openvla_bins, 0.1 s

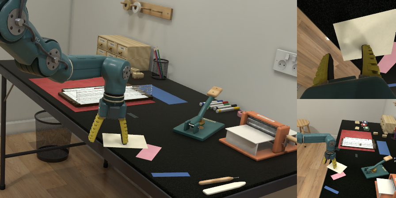R -127 134 1303, -14 95 29, 97 7 24, 79. Base. Camera 533, 12 -95 -30

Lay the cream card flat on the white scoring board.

122 128 126 130 110 123 219 128 128 128
